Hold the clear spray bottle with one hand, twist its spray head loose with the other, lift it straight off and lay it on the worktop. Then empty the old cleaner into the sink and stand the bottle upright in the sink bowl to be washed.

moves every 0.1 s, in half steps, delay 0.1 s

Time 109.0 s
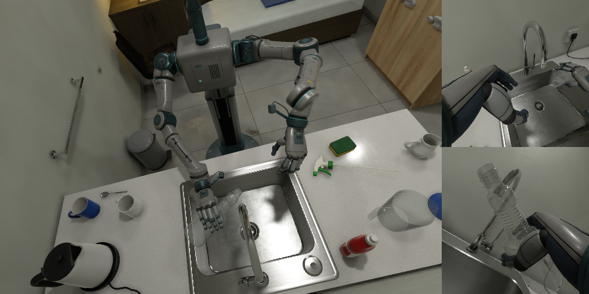C557 R459709302534552422506416446048t520514622i521579623m504576624r487594621l470588605e391704423 L514675341454588492481499598059t515489622i521415623m504415623r487415619l472414605e555654451

R555520548530506448500e516528515 L500502500
R557520548530506448500e522530517
R554520549530506448500e525532520
R554520549530506448500e526526518
R554520549530508448500
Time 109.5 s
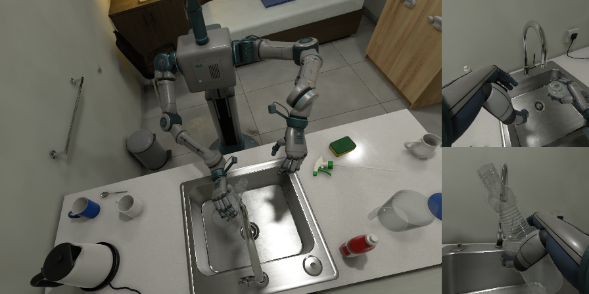C557 R475714316556550434466442426048t520514622i521579623m504576624r487594621l470588605e396712427 L514675341454588492481499598059t515489622i521415623m504415623r487415619l472414605e555654451

R554522549529508450500e527520514
R554520549527506450500e524514511
R546518541523504457500
R536514532520504466500
R520510518512502481500
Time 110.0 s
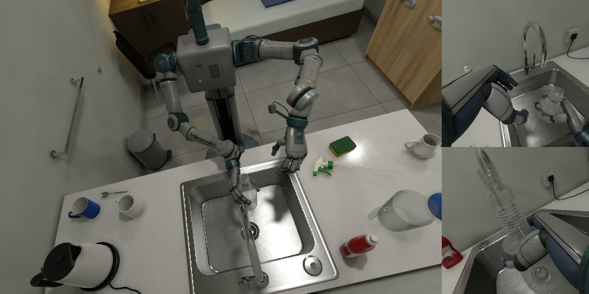C557 R490719329573536442444484419048t520514622i521579623m504576624r487594621l470588605e402717432 L514675341454588492481500598059t515489622i521415623m504415623r487415619l472414605e555654451

R507502506
hold
hold
R498500499501500502500 L480508498i500501500
R494502500501500504500t500544484i499476496 L456518495t500498500r501501500l500501500
